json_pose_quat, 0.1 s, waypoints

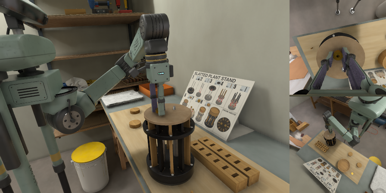R 550 -178 1067, 0 0 -100, 9 100 0, 24. Base. Camera 382 -645 1272, 24 92 -31, 96 -28 -9
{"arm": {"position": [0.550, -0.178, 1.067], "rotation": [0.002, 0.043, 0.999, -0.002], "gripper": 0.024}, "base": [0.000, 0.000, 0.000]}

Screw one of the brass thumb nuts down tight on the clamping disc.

{"arm": {"position": [0.549, -0.177, 1.068], "rotation": [0.002, 0.384, 0.923, -0.001], "gripper": 0.015}}
